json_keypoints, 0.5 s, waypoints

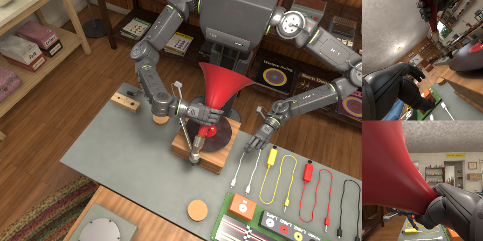R 464 96 307, -62 59 -52, 35 80 49, 15, tips 12 22 102, 18 57 104, 3 43 104, -10 45 100, -23 52 91. L 459 261 150, 59 -17 -79, -76 20 -62, 52, tips 13 -7 105, 20 -72 106, 5 -71 105, -8 -34 56, -18 -33 50. Base. Camera 938 162 989, -48 -21 -85, -44 90 3
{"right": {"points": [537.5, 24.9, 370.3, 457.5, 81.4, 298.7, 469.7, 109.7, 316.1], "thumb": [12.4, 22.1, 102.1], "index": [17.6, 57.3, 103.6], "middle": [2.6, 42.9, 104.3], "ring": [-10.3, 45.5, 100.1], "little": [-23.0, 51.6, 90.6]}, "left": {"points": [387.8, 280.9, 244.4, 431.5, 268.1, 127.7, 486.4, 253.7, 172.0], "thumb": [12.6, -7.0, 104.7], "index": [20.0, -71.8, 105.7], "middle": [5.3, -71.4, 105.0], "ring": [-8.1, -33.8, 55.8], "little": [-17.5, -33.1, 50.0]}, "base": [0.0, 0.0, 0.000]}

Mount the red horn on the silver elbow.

{"right": {"points": [537.4, 25.5, 369.0, 461.1, 90.0, 301.8, 468.5, 105.8, 311.5], "thumb": [14.1, 50.1, 92.1], "index": [17.4, 45.8, 101.4], "middle": [3.6, 35.9, 100.3], "ring": [-10.3, 45.3, 100.0], "little": [-22.3, 49.1, 90.1]}, "left": {"points": [388.0, 280.6, 244.4, 431.8, 267.9, 127.7, 486.6, 253.5, 172.0], "thumb": [13.0, -6.4, 104.5], "index": [19.8, -72.2, 105.4], "middle": [6.0, -71.7, 105.6], "little": [-17.3, -33.1, 50.1]}, "base": [0.0, 0.1, 0.000]}
